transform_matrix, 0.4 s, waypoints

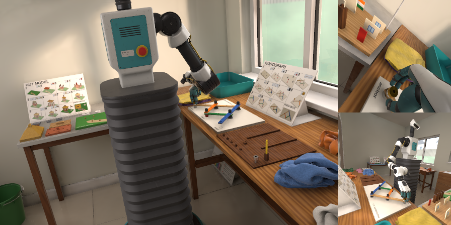R 425 -397 58, -1 -1 -100, 100 0 -1, 30, tips 15 24 124, 24 69 125, 6 69 126, -10 40 66, -21 39 60. Base. Camera -1266 114 634, 92 -18 -34, -24 -96 -12
matrix: -0.003 1.000 -0.009 0.425 1.000 0.003 -0.007 -0.397 -0.007 -0.009 -1.000 0.058; gripper: 0.030; thumb: 0.015 0.024 0.124; index: 0.024 0.069 0.125; middle: 0.006 0.069 0.126; ring: -0.010 0.040 0.066; little: -0.021 0.039 0.060
base: 0.000 0.000 0.000

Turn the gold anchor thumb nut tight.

matrix: -0.674 0.739 -0.003 0.426 0.739 0.674 0.001 -0.398 0.003 -0.002 -1.000 0.059; gripper: 0.029; middle: 0.006 0.069 0.125; ring: -0.010 0.040 0.065
